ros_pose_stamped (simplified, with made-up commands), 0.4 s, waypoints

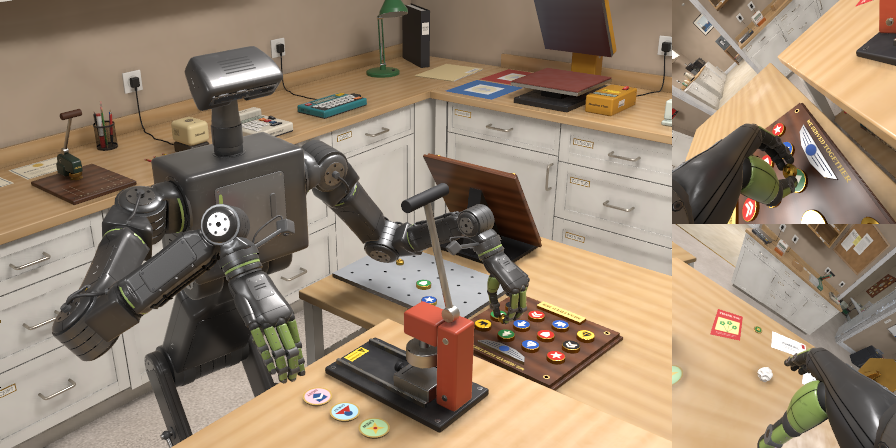R 506 -203 1114, 0 0 -100, 100 0 0, 96, tips 15 -12 123, 21 106 124, 4 106 125, -13 107 122, -28 104 102. L 392 460 886, -2 -1 -100, -99 -13 2, 14, tips 15 -29 124, 24 -59 125, 6 -58 125, -10 -43 56, -22 -41 51. Base. Camera 1467 -764 1822, -75 53 -40, 59 80 -4
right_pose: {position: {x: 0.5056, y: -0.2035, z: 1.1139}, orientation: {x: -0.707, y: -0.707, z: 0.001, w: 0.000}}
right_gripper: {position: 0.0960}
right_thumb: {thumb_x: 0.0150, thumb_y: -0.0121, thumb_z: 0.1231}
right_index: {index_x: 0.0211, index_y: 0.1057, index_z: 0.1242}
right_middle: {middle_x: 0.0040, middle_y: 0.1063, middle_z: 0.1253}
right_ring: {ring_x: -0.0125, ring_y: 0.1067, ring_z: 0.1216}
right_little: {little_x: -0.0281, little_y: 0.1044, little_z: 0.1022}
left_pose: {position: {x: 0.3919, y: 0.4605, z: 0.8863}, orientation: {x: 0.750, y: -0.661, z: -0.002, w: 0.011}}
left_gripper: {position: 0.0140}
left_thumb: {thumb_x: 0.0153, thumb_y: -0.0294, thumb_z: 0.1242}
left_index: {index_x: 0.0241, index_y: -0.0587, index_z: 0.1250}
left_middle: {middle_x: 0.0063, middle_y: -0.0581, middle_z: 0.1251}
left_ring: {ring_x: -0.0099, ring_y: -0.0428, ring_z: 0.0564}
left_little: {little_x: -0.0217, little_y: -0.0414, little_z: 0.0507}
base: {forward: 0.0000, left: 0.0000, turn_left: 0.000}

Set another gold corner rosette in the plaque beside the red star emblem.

right_pose: {position: {x: 0.5053, y: -0.2036, z: 1.1141}, orientation: {x: -0.707, y: -0.707, z: 0.001, w: 0.000}}
right_thumb: {thumb_x: 0.0149, thumb_y: -0.0120, thumb_z: 0.1231}
left_pose: {position: {x: 0.5236, y: 0.4282, z: 0.8836}, orientation: {x: 0.747, y: -0.664, z: 0.002, w: 0.009}}
left_gripper: {position: 0.0001}
left_thumb: {thumb_x: 0.0162, thumb_y: -0.0425, thumb_z: 0.1208}
left_index: {index_x: 0.0227, index_y: -0.0530, index_z: 0.1232}
left_middle: {middle_x: 0.0055, middle_y: -0.0509, middle_z: 0.1221}
left_ring: {ring_x: -0.0102, ring_y: -0.0422, ring_z: 0.0563}
left_little: {little_x: -0.0211, little_y: -0.0406, little_z: 0.0511}
